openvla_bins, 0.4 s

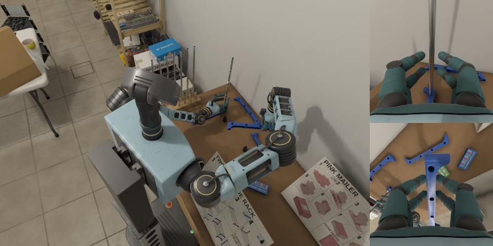R 390 18 1229, 0 59 80, -12 80 -59, 14, tips 19 -15 131, 19 15 131, -19 15 131, -19 -15 131. L 238 -141 1530, 75 -53 39, 66 60 -45, 23, tips 19 20 131, 19 -19 131, -19 -20 131, -19 20 131. Base. Camera 1273, -1 -59 -81

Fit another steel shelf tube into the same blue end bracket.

128 128 128 128 128 128 0 128 129 127 128 130 129 128 128 128 128 128 128 115 137 121 128 129 130 55 128 128 128 128 128 128 128 128 128 128 128 128 128 128 128
